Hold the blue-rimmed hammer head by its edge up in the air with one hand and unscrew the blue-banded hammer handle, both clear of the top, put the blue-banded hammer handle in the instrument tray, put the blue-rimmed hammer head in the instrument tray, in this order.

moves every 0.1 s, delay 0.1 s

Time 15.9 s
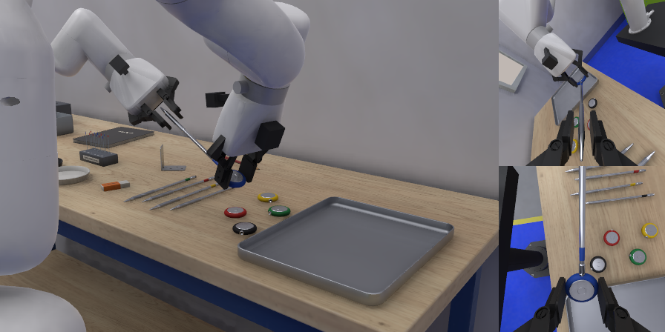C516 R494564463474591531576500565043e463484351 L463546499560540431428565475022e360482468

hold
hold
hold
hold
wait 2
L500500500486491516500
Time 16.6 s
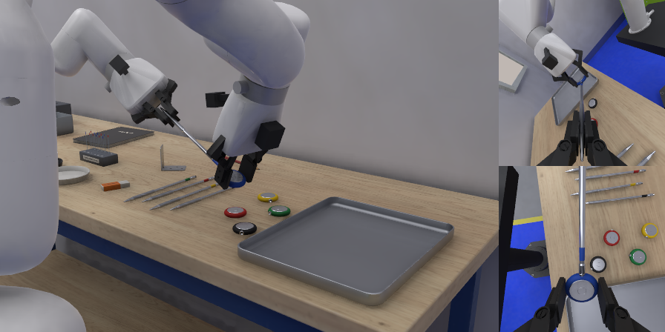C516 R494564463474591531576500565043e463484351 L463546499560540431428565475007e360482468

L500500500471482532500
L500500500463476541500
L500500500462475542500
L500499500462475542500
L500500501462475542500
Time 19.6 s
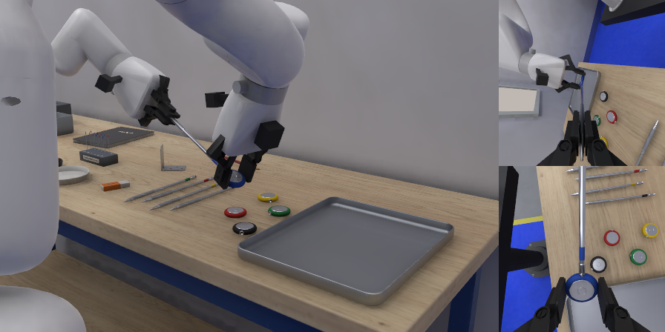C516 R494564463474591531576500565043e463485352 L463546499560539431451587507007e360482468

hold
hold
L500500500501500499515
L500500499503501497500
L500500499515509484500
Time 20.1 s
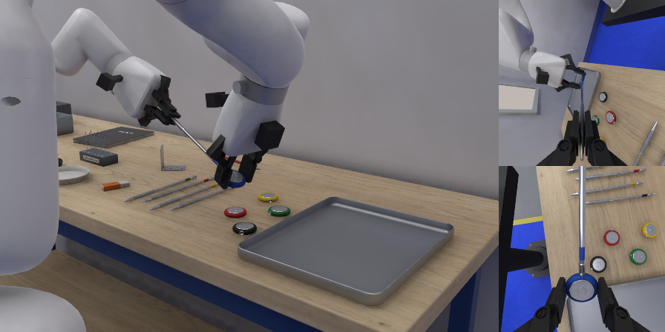C516 R494564463474591531576500565043e463485352 L463546499560540431451587507011e360482468

L501501498527518470500
L501501499536524460500
L500501500538525458500
L499500500538524457500
L500500500538524458500
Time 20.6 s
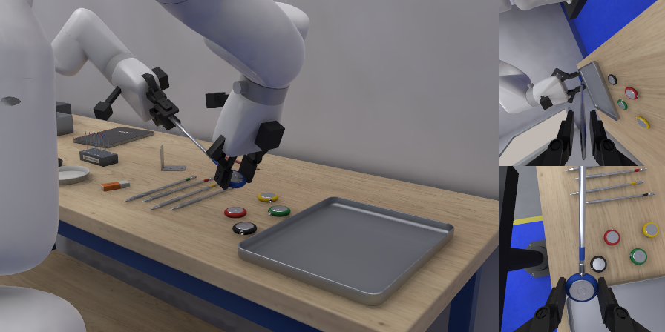C516 R494564463474592531576500565043e463485352 L463546499560540431510582556022e360482468

L500500500538525457500
L500500500539525457500
L500500500539525457500
L500500500538524458500
L500500500538524458500
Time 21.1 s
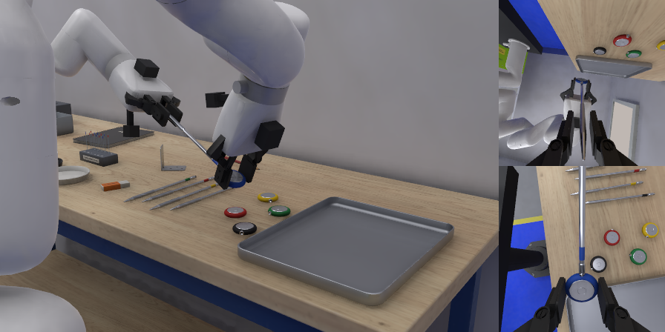C516 R494564463474591531576500565043e463485352 L463546499560540431574506567022e360482468

L500501500538525458500
L500500500538525457500
L501499500539525457500
L499500500538524457500
L500499499538524458500
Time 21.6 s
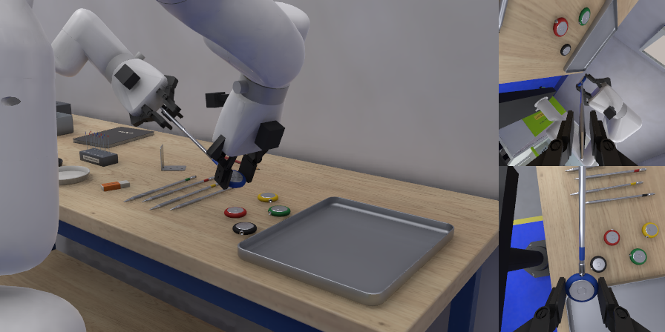C516 R494564463474591531576500565043e463485352 L463546499560540431564424512022e360482468

L500501500538525458500
L500500500538524458500
L500500500538524458500
L499500500538525457500
L501500500538525458500
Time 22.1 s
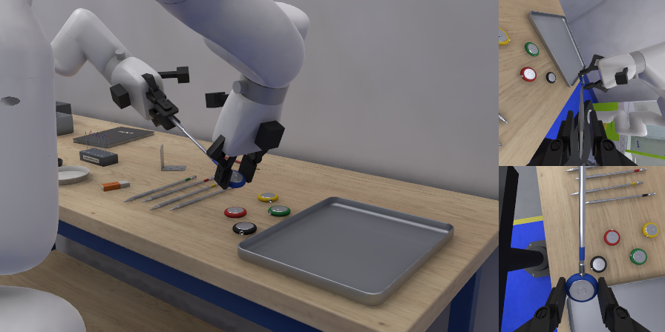C516 R494564463474591531576500565043e463485352 L463546499560540431491417445022e360482468

L500501501538524458500
L500500500538524458500
L500500499538525457500
L500500500538525457500
L500500500538524458500
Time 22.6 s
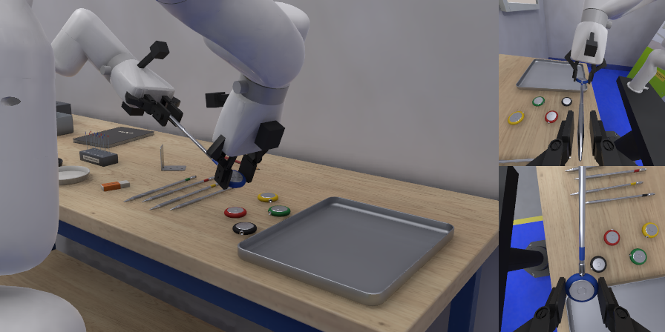C516 R494564463474591531576500565043e463485352 L463546499560539430427493432022e360482468

L500499500538524458500
L500500500536523461500
L500500500524516473500
hold
L500500500502501498500
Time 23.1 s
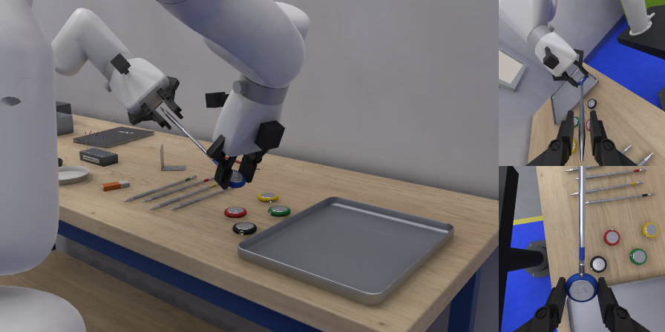C516 R494564463474591531576500565043e463485352 L463546499560539431428565474022e360482468

L500500500500500500478
hold
L500500500500500500500
hold
hold
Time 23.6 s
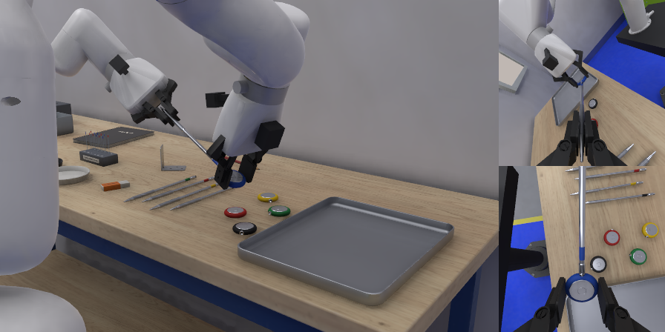C516 R494564463474591531576500565043e463485352 L463546499560539431428565475007e360482468

hold
L500500500486491516500
L500500500472481532500
L499500501463476542500
L499500501462475542500
L500500501462475542500
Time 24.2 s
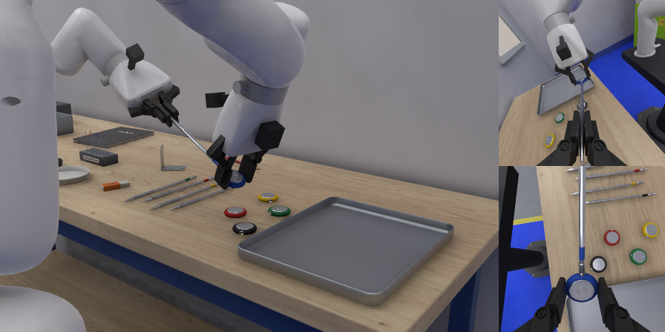C516 R494564463474591531576500565043e463485352 L463546499560540431420527446006e360482468

L500500500462475542500
L500500500462475542500
L499500500462475542500
L499499500462475543500
L500499500462475542500
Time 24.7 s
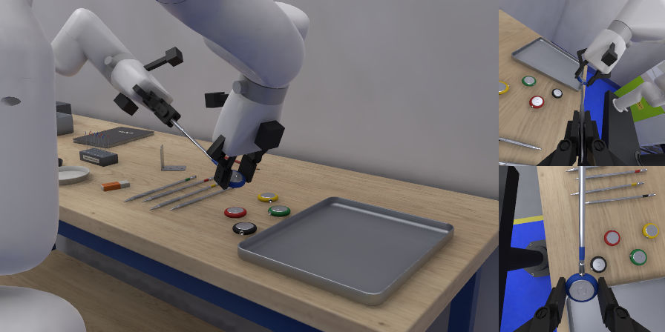C516 R494564463474591531575500566043e463485352 L463546499560540431462438431006e360482468

L500500500462476542500
L500500500461475543500
L499500500462475543500
L499499500462475543500
L500499500462475542500
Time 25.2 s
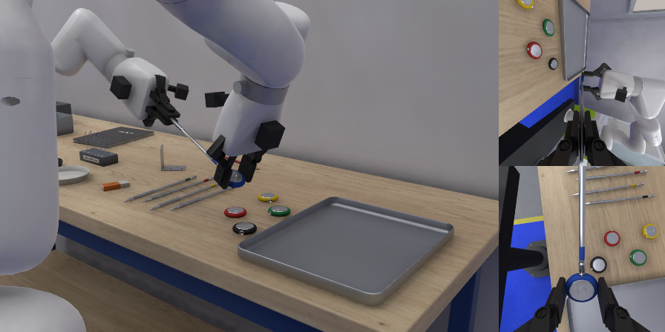C516 R494564463473591531575500566043e463484352 L463546499560540431541410485006e360482468

L500500501462475542500
L500500501461475543500
L499500501461475542500
L499499501462475543500
L499499500462476542500
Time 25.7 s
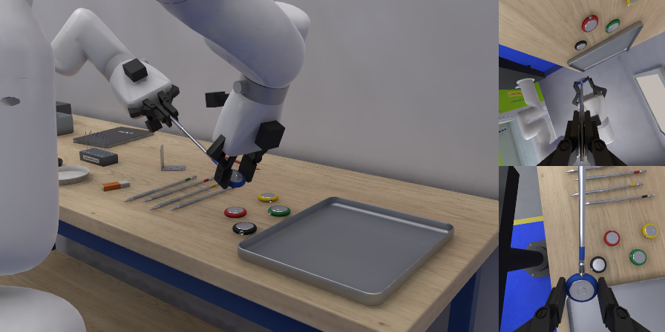C516 R494564463473591531575500566043e463484352 L463546499560539431580472553006e360482468

L500499501462476542500
L500500501462475542500
L499499501462475542500
L499499501462475542500
L499499501462475542500
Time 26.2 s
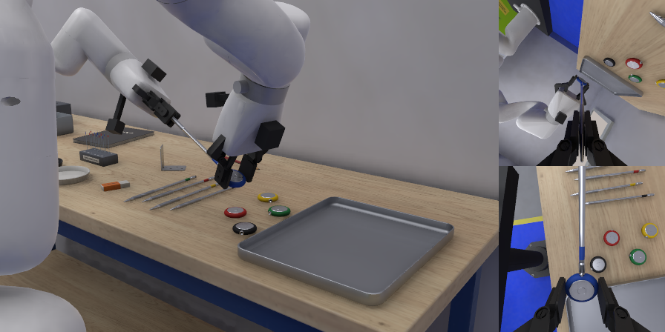C516 R494564463474591531576500565043e463485352 L463546499560540431539561569006e360482468

L500499501461475543500
L500500502461475543500
L500500502464477539500
L499500502476484526500
L499499501490492512500
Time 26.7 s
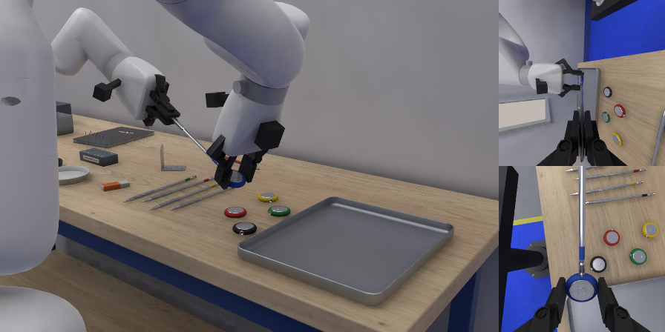C516 R494564463474591531576500565043e463485352 L463546499560539430461590517006e360482468

hold
hold
hold
L500500501500500499515
L500500500503502497500
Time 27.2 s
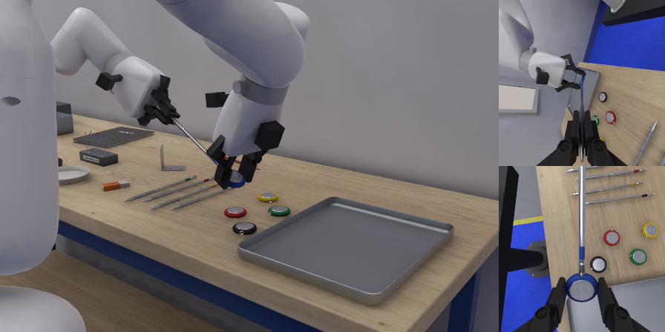C516 R494564463474591531576500565043e463485352 L463546499560540431450586506006e360482468

L500501500514509484500
L501501498528518469500
L501501499536523460500
L500500500538524458500
L500500500538525458500
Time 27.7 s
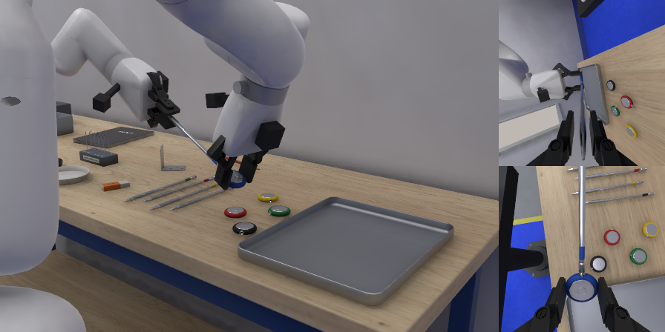C516 R494564463474592531576500565043e463485352 L463546499560539431493589545022e360482468

L500500500539525457500
L500500499539525457500
L500500499539525457500
L500500500538525458500
L500500500538524458500
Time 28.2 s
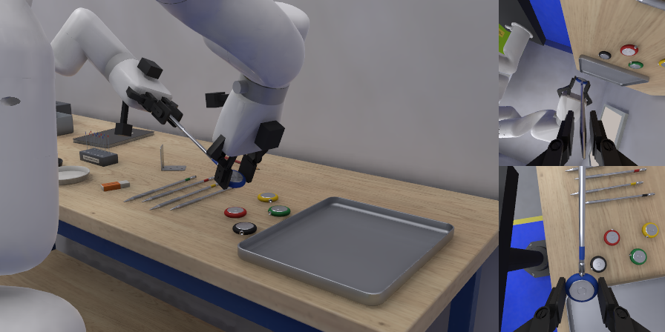C516 R494564463474591531576500565043e463485352 L463546499560540431566525571022e360482468

L500500500538524457500
L500500500538524457500
L500500500539525458500
L499500500538525458500
L500499500539525457500
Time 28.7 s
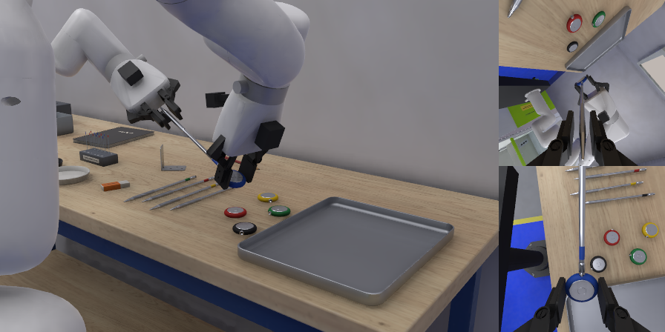C516 R494564463474591531576500565043e463485352 L463546499560540431572436526022e360482468

L500501500538524458500
L500500500538524457500
L500500500538525458500
L500500500538525458500
L500500500538525458500
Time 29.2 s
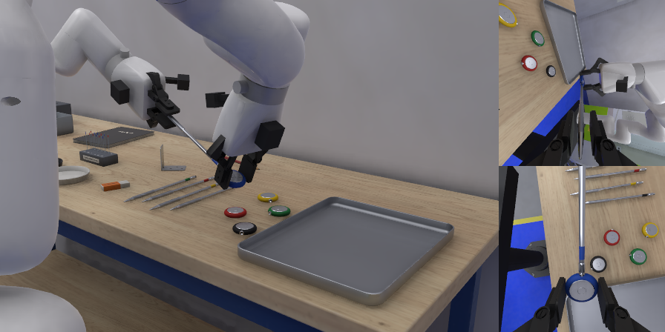C516 R494564463474591531576500565043e463485352 L463546499560540431508411456022e360482468

L500500500538525457500
L500500500539525457500
L500500500538524457500
L500500500538524458500
L500501500538525457500
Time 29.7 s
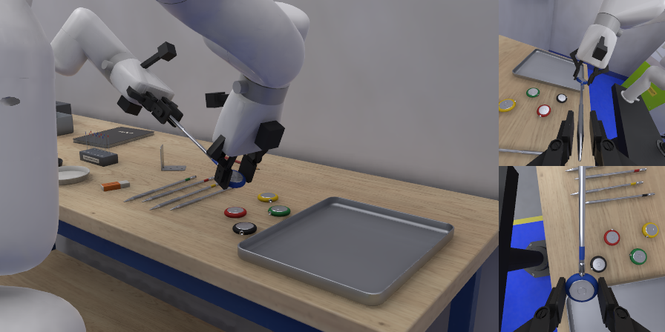C516 R494564463474591531576500565043e463485352 L463546499560539431435474429022e360482468

L500500500538525458500
L500500500539525457500
L500500501536523460500
L500500500524515473500
L500500500510506489500
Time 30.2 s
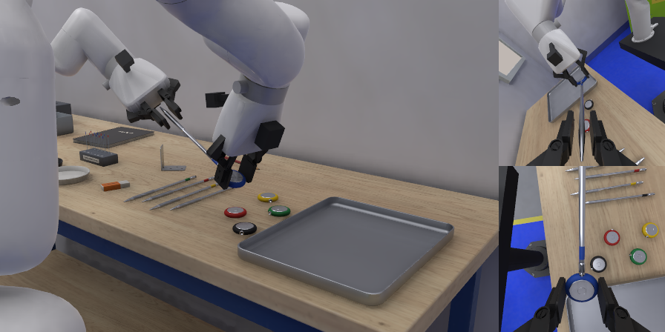C516 R494564463474591531576500565043e463485352 L463546499560540431426561471022e360482468

L500500500502501498500
L500500500500500500478
hold
hold
hold
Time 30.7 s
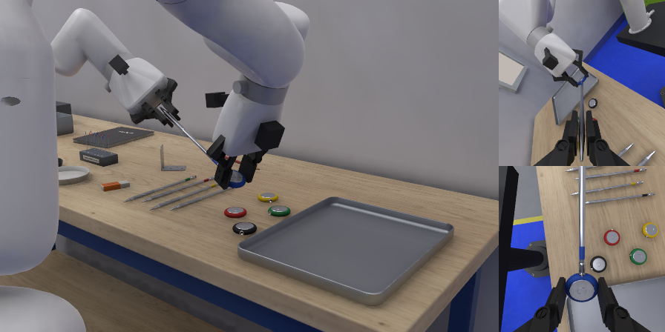C516 R494564463474591531576500565043e463485352 L463546499560539431429565475007e360482468

hold
hold
L500500500486491516500
L500499500472482532500
L500499501462476542500
L499500500462475542500
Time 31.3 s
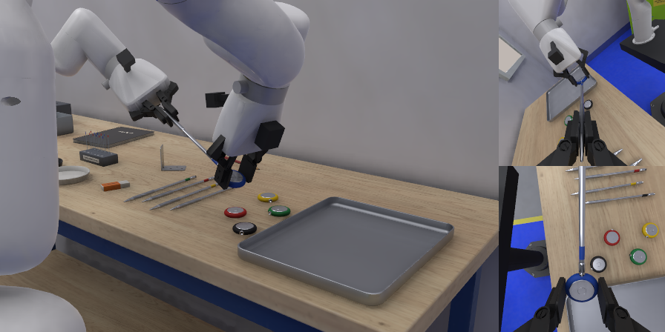C516 R494564463474591531576500565043e463485352 L463546499560540431421545457006e360482468

L499500500462475542500
L499500500462475542500
L500500501462475542500
L500500501462475542500
L500500501462475542500
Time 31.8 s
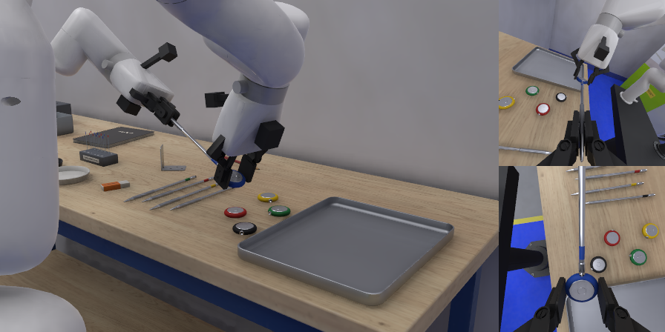C516 R494564463474591531575500566043e463485352 L463546499560540431448453428006e360482468

L500499501462475542500
L500499500462475542500
L499499500462475542500
L499500500462476542500
L499500500462475542500
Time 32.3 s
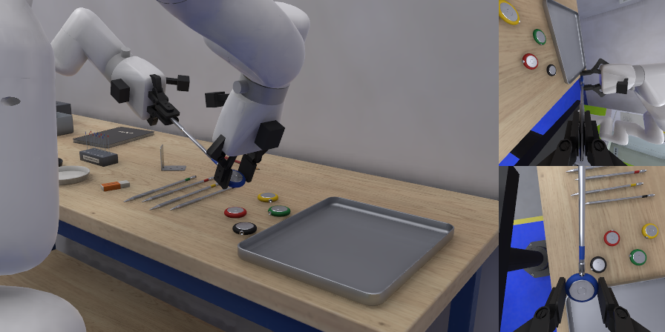C516 R494564463473591531575500566043e463484352 L463546499560540431526408470006e360482468

L500500501461475543500
L500499500461475543500
L500499501461475543500
L499500501462476542500
L499499501462476542500
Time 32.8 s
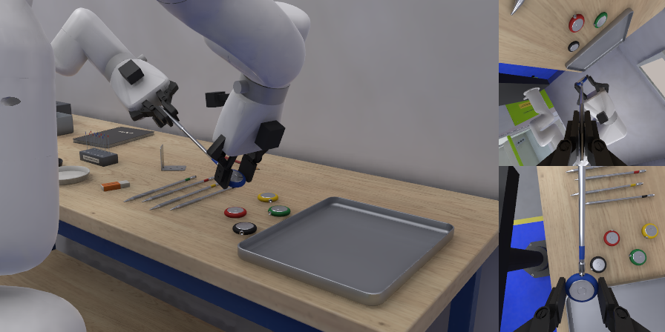C516 R494564463473591531575500566043e463484352 L463546499560540431578455542006e360482468

L499500501462475542500
L499499501462475543500
L500499501462475542500
L500499501462475543500
L500499501462475542500
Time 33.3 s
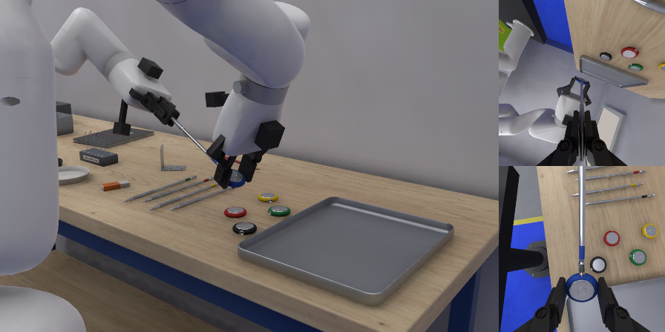C516 R494564463473591531576500565043e463484352 L463546499560540431553546572006e360482468

L499499501462475542500
L499500501462475542500
L499500501462475542500
L499500501464477539500
L499500501476484526500
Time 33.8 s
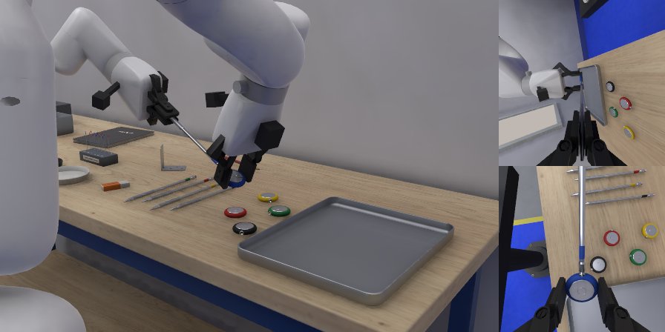C516 R494564463474591531576500565043e463485352 L463546499560540431474592530006e360482468

L499500501489493512500
hold
L500499501
hold
L500500501501500500515
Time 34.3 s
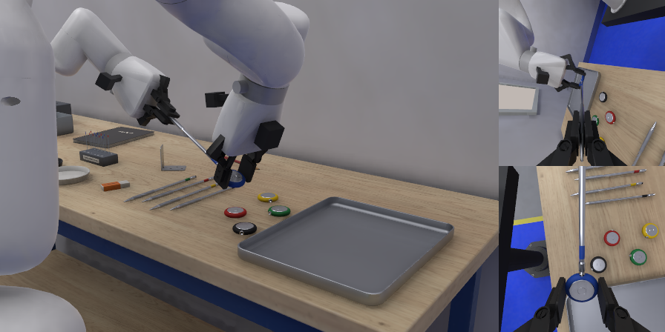C516 R494564463474591531576500565043e463485352 L463546499560539431450586506006e360482468

L500500500
L501500499508505491500
L501501497521514476500
L501501498532521463500
L500501499538525458500
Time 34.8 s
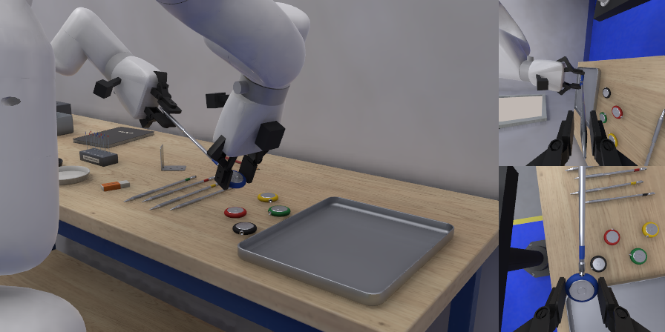C516 R494564463474592531576500565043e463485352 L463546499560540431469592526022e360482468

L500500500538525458500
L500500500539525458500
L500500500538524458500
L500500500538524457500
L500500500538525457500
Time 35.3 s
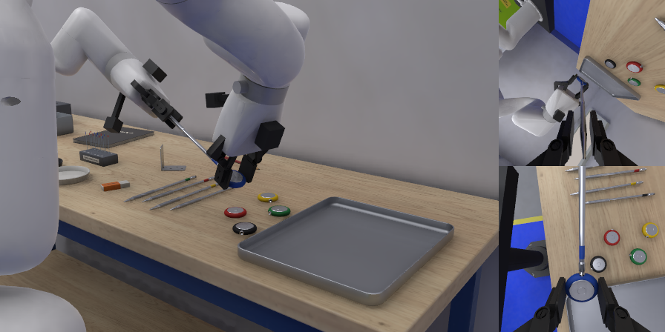C516 R494564463474591531576500565043e463485352 L463546499560540431548551571022e360482468

L500500500539525457500
L500500500538524458500
L499500500538525458500
L500500500538525458500
L500500501539525457500
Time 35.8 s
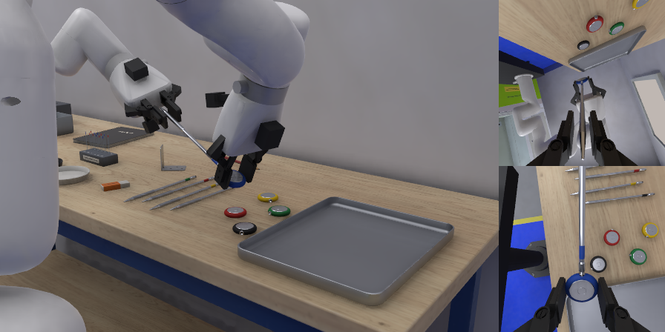C516 R494564463474591531576500565043e463485352 L463546499560540430579460546022e360482468

L500500500538524457500
L500500500538524458500
L500500500538524458500
L500500500539525457500
L500500500538525458500
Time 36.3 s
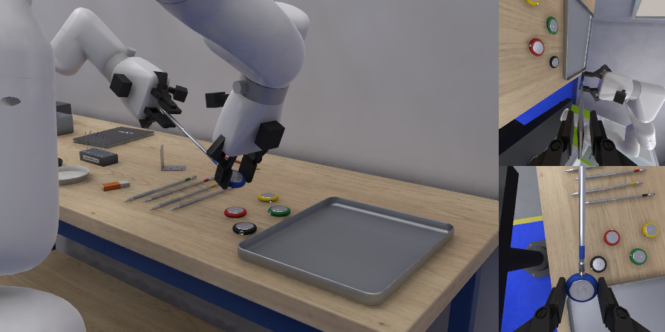C516 R494564463474591531576500565043e463485352 L463546499560540431532408475022e360482468

L500500500538525458500
L500500500538525457500
L500500500538524458500
L500500500538524458500
L500500500538525457500
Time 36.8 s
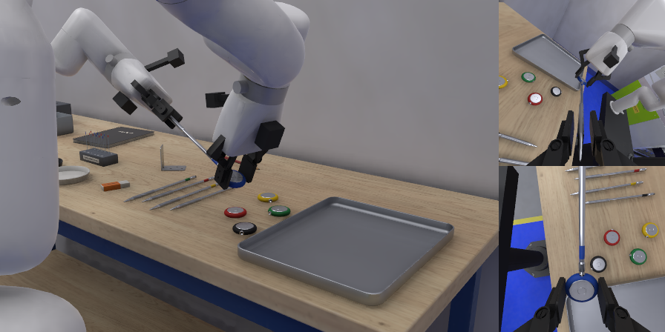C516 R494564463474591531576500565043e463485352 L463546499560540431453448429022e360482468

L500501500538525458500
L500501500538524458500
L500499500538524458500
L500500500538525458500
L500500500530520466500
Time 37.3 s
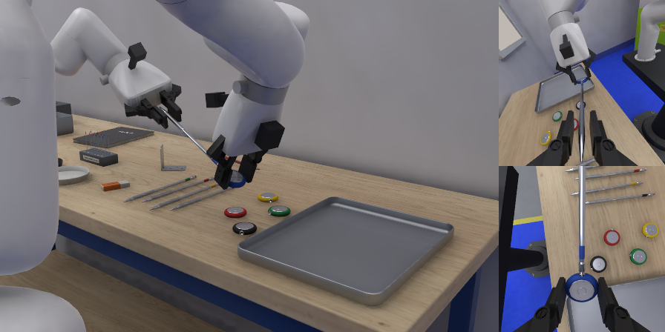C516 R494564463474591531576500565043e463485352 L463546499560540431421539453022e360482468

L500500500517511481500
L500500500505503494500
hold
L499500500500500500478
hold
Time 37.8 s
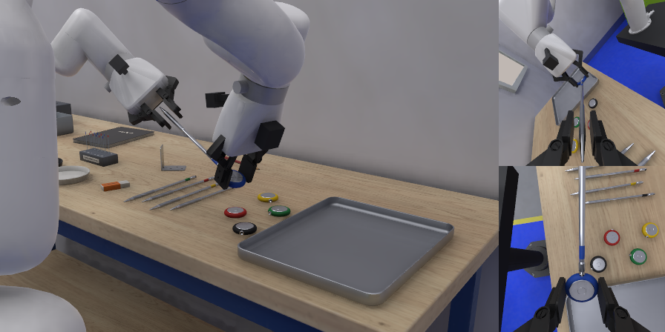C516 R494564463474591531576500565043e463485352 L463546499560539431429565475022e360482468

hold
hold
hold
hold
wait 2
L500500500486491516500
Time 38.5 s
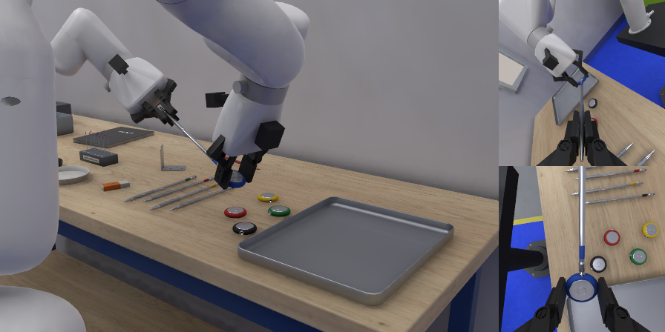C516 R494564463474591531576500565043e463485352 L463546499560539431428565475006e360482468

L500500500472482532500
L500500500463476541500
L500500500462475542500
L500500500462475542500
L500499501462475543500
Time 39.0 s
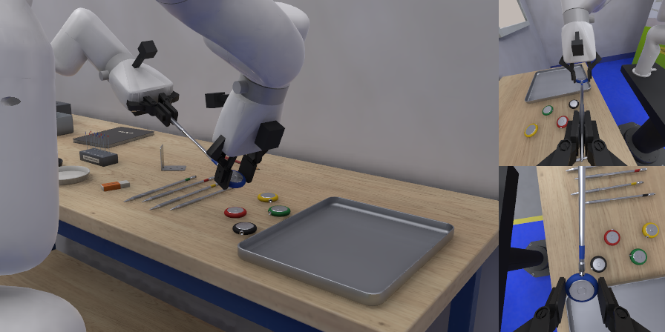C516 R494564463474592531576500566043e463485352 L463546499560540431425499434007e360482468

L500500501462476542500
L500500500462475542500
L500500500462475542500
L499499500462475543500
L500500500462475542500
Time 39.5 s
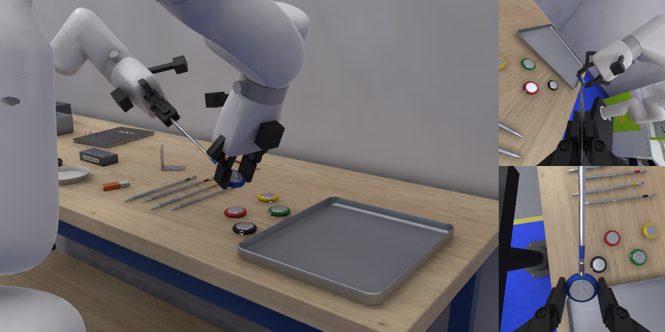C516 R494564463474591531575500566043e463485352 L463546499560540431485420442007e360482468

L499500500462475542500
L500500500462475542500
L500499500461475543500
L500500500461475543500
L500500500462476542500
